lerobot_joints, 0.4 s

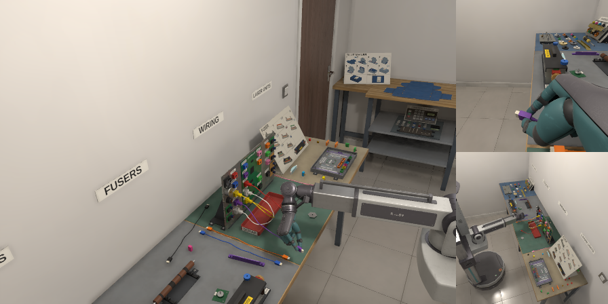R joints -1 90 137 51 -100 -44, 595 168 955, -56 28 -78, 45 89 -1, 0, tips 16 39 121, 16 60 122, 7 33 72, -8 29 65, -17 31 58. Torso joints 601. Base. Camera 425 1227 1964, 34 -81 -47, -93 -35 -6
{"j1.pos": -0.6, "j2.pos": 90.1, "j3.pos": 137.5, "j4.pos": 50.6, "j5.pos": -99.7, "j6.pos": -44.4, "grip.pos": 0, "thumb_x.pos": 15.7, "thumb_y.pos": 38.6, "thumb_z.pos": 121.2, "index_x.pos": 16.1, "index_y.pos": 59.6, "index_z.pos": 121.8, "middle_x.pos": 6.8, "middle_y.pos": 32.6, "middle_z.pos": 72.4, "ring_x.pos": -7.7, "ring_y.pos": 29.2, "ring_z.pos": 64.9, "little_x.pos": -17.0, "little_y.pos": 31.4, "little_z.pos": 57.5, "t1.pos": 601.4, "forward.pos": 0.0, "left.pos": 0.0, "turn_left.pos": 0.0}

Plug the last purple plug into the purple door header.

{"j1.pos": -0.8, "j2.pos": 90.1, "j3.pos": 134.8, "j4.pos": 50.7, "j5.pos": -99.6, "j6.pos": -44.3, "grip.pos": 0, "thumb_x.pos": 15.9, "thumb_y.pos": 41.8, "thumb_z.pos": 120.1, "index_x.pos": 16.1, "index_y.pos": 57.8, "index_z.pos": 121.8, "middle_x.pos": 6.8, "middle_y.pos": 33.6, "middle_z.pos": 77.0, "ring_x.pos": -8.8, "ring_y.pos": 29.2, "ring_z.pos": 67.2, "little_x.pos": -16.9, "little_y.pos": 31.3, "little_z.pos": 61.7, "t1.pos": 601.4, "forward.pos": -0.1, "left.pos": -0.1, "turn_left.pos": 0.0}
